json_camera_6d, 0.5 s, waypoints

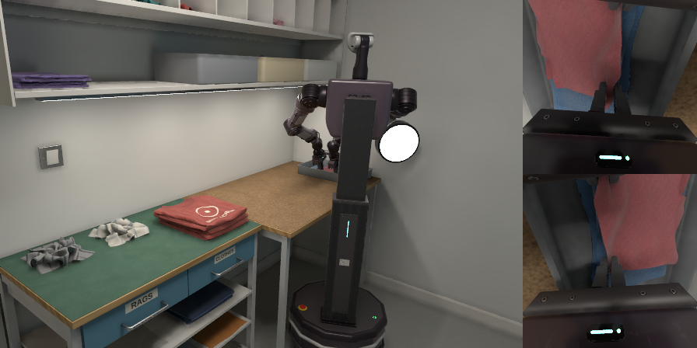R 491 -4 2521, 21 79 57, 56 -58 60, 4. L 400 -27 2587, 21 80 57, -56 57 -60, 12. Base. Camera 1517, 3 -96 -28
{"right": {"position": [0.491, -0.004, 2.521], "rotation": [-0.803, -0.190, 0.565, 0.556, -0.580, 0.596], "gripper": 0.004}, "left": {"position": [0.400, -0.027, 2.587], "rotation": [0.802, 0.192, -0.565, -0.559, 0.574, -0.599], "gripper": 0.012}, "base": [0.000, 0.000, 0.000]}

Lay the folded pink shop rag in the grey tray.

{"right": {"position": [0.486, -0.001, 2.515], "rotation": [-0.803, -0.195, 0.563, 0.559, -0.574, 0.598], "gripper": 0.019}, "left": {"position": [0.395, -0.024, 2.581], "rotation": [0.802, 0.192, -0.566, -0.559, 0.574, -0.598], "gripper": 0.027}, "base": [0.000, 0.000, 0.000]}
